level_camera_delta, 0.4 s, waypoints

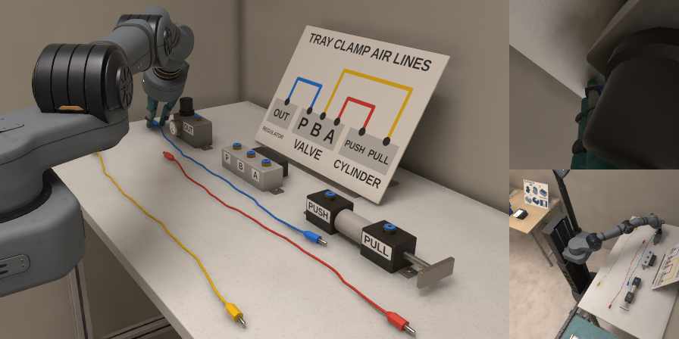R -258 463 1420, -27 79 56, 35 62 -70, 23. Camera 1334, 0 39 92, 100 0 0

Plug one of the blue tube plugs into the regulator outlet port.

R500502501500500500477
